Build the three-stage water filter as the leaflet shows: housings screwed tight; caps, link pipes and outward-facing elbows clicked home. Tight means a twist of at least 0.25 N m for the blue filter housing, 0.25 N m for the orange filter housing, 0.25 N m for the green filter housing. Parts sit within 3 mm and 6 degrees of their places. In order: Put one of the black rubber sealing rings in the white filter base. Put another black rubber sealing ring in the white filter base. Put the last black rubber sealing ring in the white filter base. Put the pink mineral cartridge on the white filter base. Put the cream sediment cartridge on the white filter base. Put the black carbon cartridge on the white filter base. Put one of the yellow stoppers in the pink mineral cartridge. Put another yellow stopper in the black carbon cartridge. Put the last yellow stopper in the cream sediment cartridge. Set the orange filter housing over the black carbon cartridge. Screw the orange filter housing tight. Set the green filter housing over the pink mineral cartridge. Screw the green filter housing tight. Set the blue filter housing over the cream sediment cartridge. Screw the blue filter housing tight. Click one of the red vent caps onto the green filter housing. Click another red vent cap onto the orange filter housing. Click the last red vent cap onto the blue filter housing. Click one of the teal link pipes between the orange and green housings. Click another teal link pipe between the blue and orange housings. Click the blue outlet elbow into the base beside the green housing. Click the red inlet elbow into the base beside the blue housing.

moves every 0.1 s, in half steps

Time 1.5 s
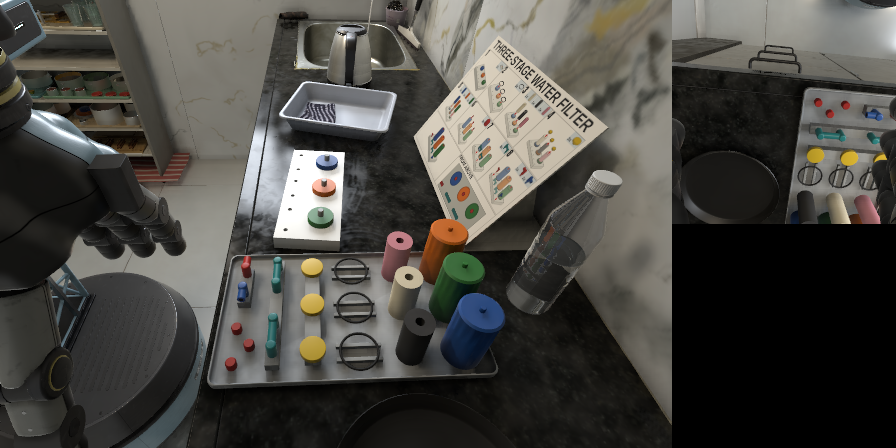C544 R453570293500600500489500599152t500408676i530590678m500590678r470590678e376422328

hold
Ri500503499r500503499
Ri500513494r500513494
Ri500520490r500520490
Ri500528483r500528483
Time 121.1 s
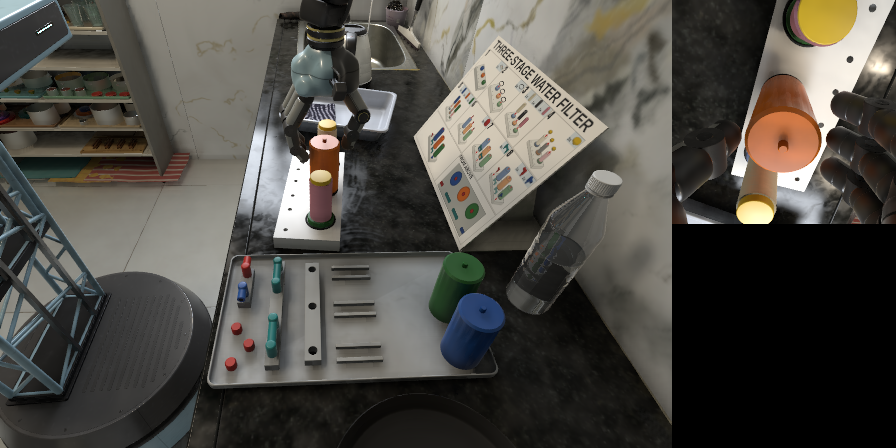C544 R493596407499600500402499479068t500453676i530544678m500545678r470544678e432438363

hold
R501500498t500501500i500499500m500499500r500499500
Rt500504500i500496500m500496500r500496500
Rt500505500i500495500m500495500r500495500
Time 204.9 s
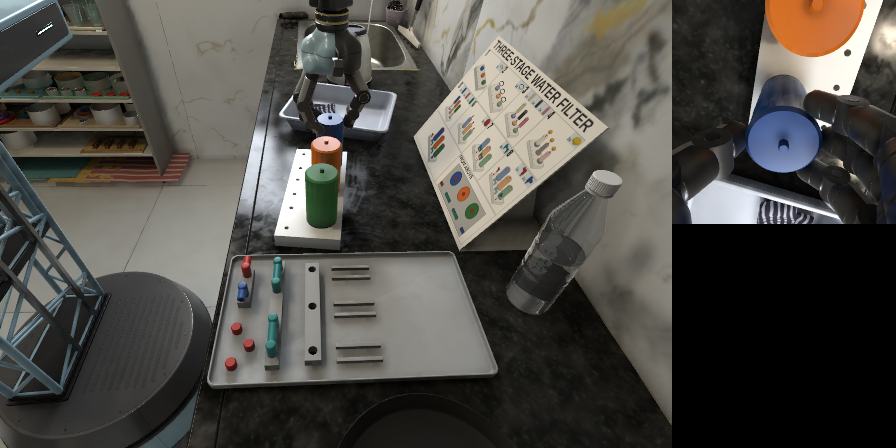C544 R495597431499600499400499492055t500460676i530523678m500538678r470522678e412462477

hold
R499496502t500506498i500497499m500496499r500497499
R499492502500496500500t500501500i500499500m500499500r500499500
R499488502500494500500t500499500i500501500m500501500r500501500
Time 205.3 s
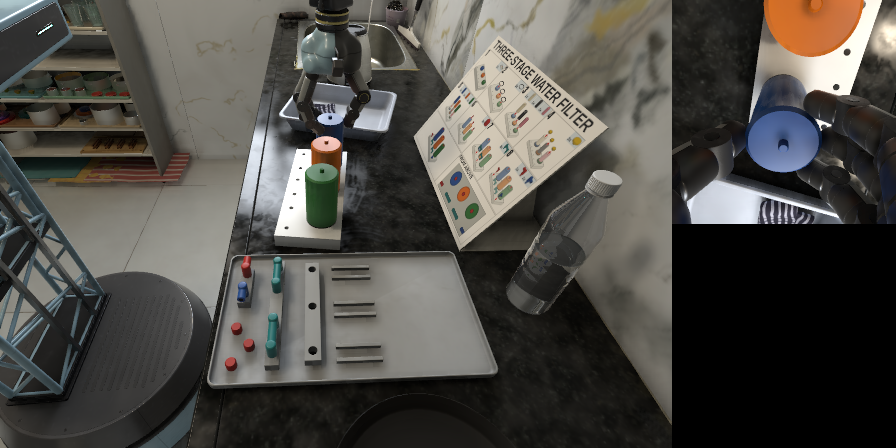C544 R495597431499600499400499492056t500459676i530523678m500538678r470522678e412461476

R499484502500492500500
R499480502500490500500i500501500m500501500r500501500
R500480500500484500500t500499500m500502500r500502500
R500486500500458500500t500497500i500503499m500504500r500504500
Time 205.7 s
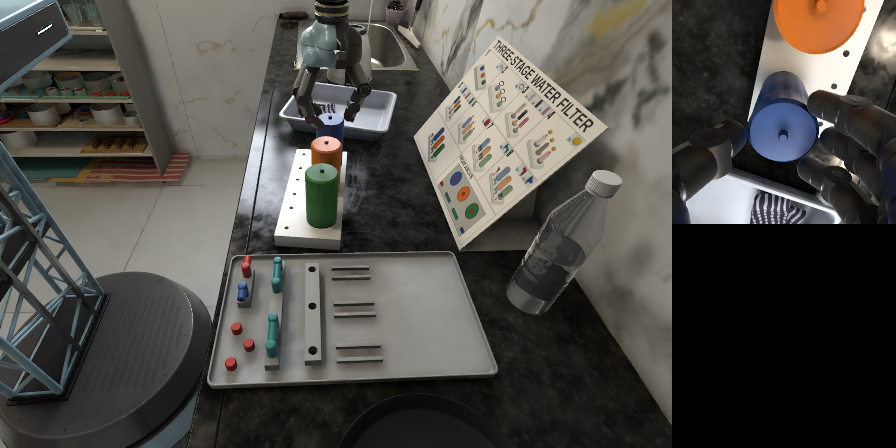C544 R495593432499600499401499484059t500458676i530526678m500540678r470524678e410459475

R500494497500430500500t500493500i500510499m500507500r500510500
R500500497500412500500t500492500i500515500m500508500r500515500
R501498496500406500500t500495500i500515500m500505500r500516500e509466464
R500498497498404499500t500498500m500502500r500512500
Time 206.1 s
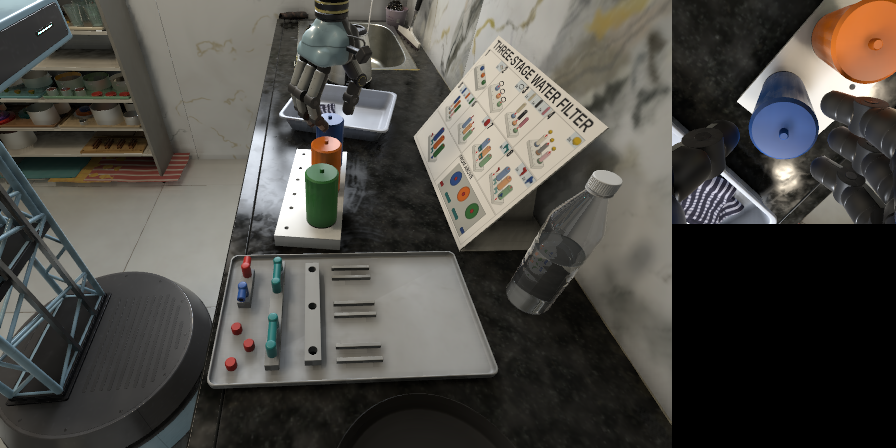C544 R495593431500600499419499441071t500452676i530536678m500546678r470535678e412452469

R500498497498404499500t500501500m500499500
R500500497500402500500t500502500m500498500
R501500498500400500500t500503500m500497500e514468455
R501500498500400500500
